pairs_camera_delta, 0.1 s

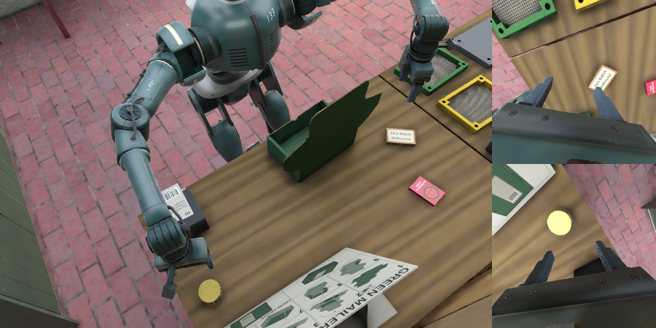R -130 248 858, 11 52 85, -98 18 1, 80. L 487 -231 1077, 9 54 84, 3 84 -54, 78. Base. Camera 957, -9 -53 -84

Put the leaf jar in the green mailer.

R: position x=+0 y=+0 z=+0 | L: position x=+0 y=+0 z=+0 | base forward=+41 left=+19 turn_left=-1.1
